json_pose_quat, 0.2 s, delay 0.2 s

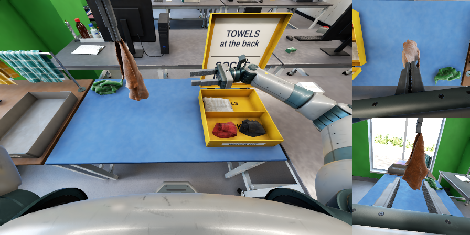R 610 -82 301, 0 100 -9, 100 0 0, 60. L 620 221 472, 0 1 -100, -17 99 0, 3. Base. Head 0 54. Camera 129 -1 651, 58 0 -82, 0 -100 0
{"right": {"position": [0.610, -0.082, 0.301], "rotation": [0.477, -0.523, -0.521, -0.477], "gripper": 0.060}, "left": {"position": [0.620, 0.221, 0.472], "rotation": [0.001, -0.085, 0.996, 0.003], "gripper": 0.003}, "base": [0.000, 0.000, 0.000], "head": [0.000, 0.949]}

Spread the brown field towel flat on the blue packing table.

{"left": {"position": [0.620, 0.221, 0.473], "rotation": [0.002, -0.085, 0.996, 0.003], "gripper": 0.001}}
